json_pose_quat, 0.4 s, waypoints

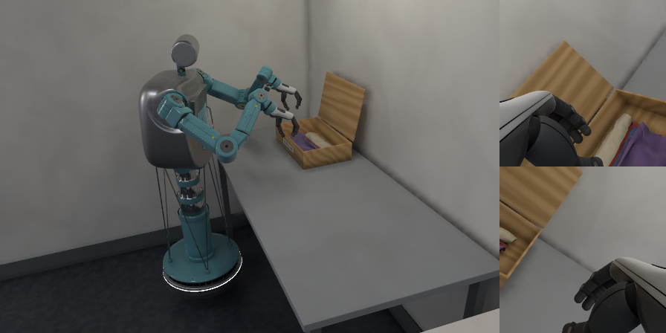R 544 -123 255, 11 0 -99, 99 4 11, 30, tips 15 24 125, 21 69 125, 4 69 125. L 562 190 275, 15 1 -99, -99 -8 -15, 32, tips 15 -24 124, 21 -70 125, 4 -70 125. Base. Camera 607 -1867 963, -13 89 -44, 99 10 -8
{"right": {"position": [0.544, -0.123, 0.255], "rotation": [0.037, 0.691, 0.721, 0.038], "gripper": 0.030, "thumb": [0.015, 0.024, 0.125], "index": [0.021, 0.069, 0.125], "middle": [0.004, 0.069, 0.125]}, "left": {"position": [0.562, 0.190, 0.275], "rotation": [0.056, -0.733, 0.676, -0.051], "gripper": 0.032, "thumb": [0.015, -0.024, 0.124], "index": [0.021, -0.070, 0.125], "middle": [0.004, -0.070, 0.125]}, "base": [0.000, 0.000, 0.000]}

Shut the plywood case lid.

{"right": {"position": [0.541, -0.099, 0.265], "rotation": [0.046, 0.667, 0.742, 0.055]}, "left": {"position": [0.582, 0.258, 0.313], "rotation": [0.103, -0.760, 0.636, -0.082], "thumb": [0.015, -0.023, 0.124], "middle": [0.004, -0.071, 0.125]}}
